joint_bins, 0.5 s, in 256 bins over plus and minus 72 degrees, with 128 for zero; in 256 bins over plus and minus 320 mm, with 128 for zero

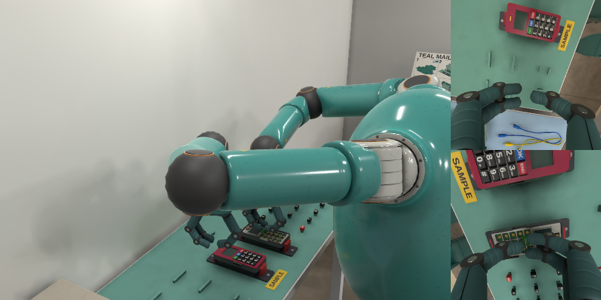R joints 83 30 -80 109 -104 84 -77, 343 7 850, 0 0 -100, 99 -14 0, 2, tips 0 -11 130, 12 10 131, -12 6 130. L joints 88 81 -82 129 -87 76 -105, 347 249 941, -1 0 -100, -99 -14 1, 12, tips 0 15 130, 12 -14 130, -12 -14 130. Torso joints 480. Base. Camera -147 1015 1555, 48 -79 -39, -86 -51 -2

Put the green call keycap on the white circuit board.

128 127 128 127 127 127 126 0 128 128 128 128 128 128 128 128 128 128 128 128 128 128 128 128 23 128 128 128 128 128 128 128 128 128 128 128 128 128
